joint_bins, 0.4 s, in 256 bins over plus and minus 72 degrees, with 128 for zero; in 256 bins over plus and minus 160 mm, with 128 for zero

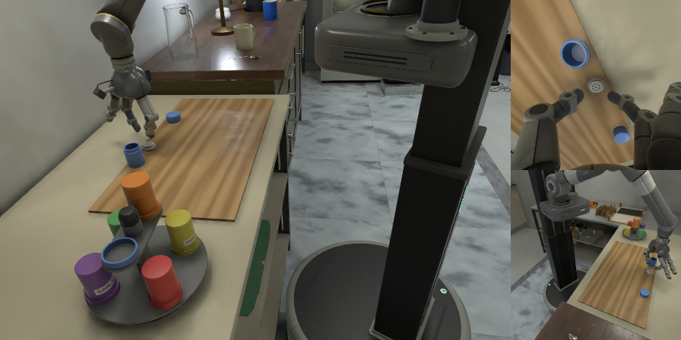R joints -19 61 9 78 -24 48 24, 646 268 83, 0 0 -100, 100 -8 0, 41, tips 0 -33 176, 30 123 159, 0 31 178, -30 125 157. Torso joints 910. Base. Camera -182 800 533, 52 -64 -56, -81 -58 -8

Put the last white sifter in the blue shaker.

129 129 128 128 128 128 128 70 128 128 128 128 128 128 128 128 128 128 128 128 128 128 128 128
